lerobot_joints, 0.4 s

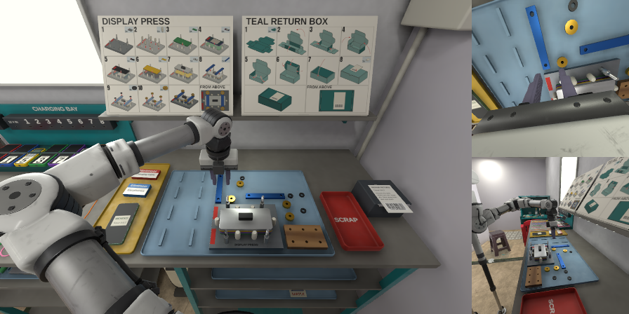R joints -63 104 86 111 78 86 -48, 708 50 107, 7 -1 -100, 0 -100 1, 34. Torso joints 638. Base. Head 0 38. Camera 256 0 562, 79 0 -62, 0 -100 0
{"j1.pos": -63.5, "j2.pos": 103.9, "j3.pos": 85.6, "j4.pos": 111.2, "j5.pos": 78.1, "j6.pos": 86.1, "j7.pos": -48.2, "grip.pos": 31, "t1.pos": 637.7, "forward.pos": 0.0, "left.pos": 0.0, "turn_left.pos": 0.0, "pan.pos": 0.0, "tilt.pos": 38.1}

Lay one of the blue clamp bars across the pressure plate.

{"j1.pos": -57.5, "j2.pos": 100.3, "j3.pos": 91.4, "j4.pos": 100.0, "j5.pos": 82.0, "j6.pos": 84.4, "j7.pos": -42.3, "grip.pos": 31, "t1.pos": 637.7, "forward.pos": -0.2, "left.pos": 0.1, "turn_left.pos": 0.0, "pan.pos": 0.1, "tilt.pos": 38.0}
